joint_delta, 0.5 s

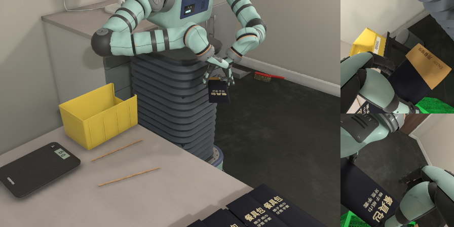R joints 26 75 -22 128 88 -69 31, 421 -248 175, 0 1 -100, 77 64 1, 61, tips 12 -10 103, 14 89 104, 5 38 69. L joints 63 0 -50 76 108 -102 -39, 356 -167 117, 9 -11 -99, 77 64 0, 70, tips 13 1 105, 18 -81 106, 4 -81 105. Torso joints 241. Camera 1056 -1166 737, -59 61 -53, 73 69 -1

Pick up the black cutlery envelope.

R469510528504509507482489t500509500i499490499m500498494 L500500500500498501502485t500497501i500503500m500501500
